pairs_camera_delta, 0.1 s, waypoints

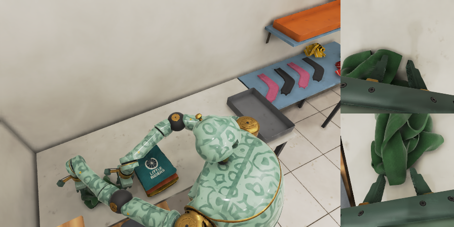R -253 375 1113, -32 74 59, -41 -67 62, 53. L -455 394 1137, -12 75 65, -41 -63 65, 40. Base. Camera 1914, -6 -66 -75

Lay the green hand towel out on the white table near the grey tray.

R: position x=-7 y=+3 z=+1 rotation rx=+0.0 ry=+0.5 rz=-0.4 grip=-25 | L: position x=+0 y=+0 z=+0 rotation rx=+0.2 ry=-0.6 rz=+0.5 | base forward=+0 left=+0 turn_left=+0.0
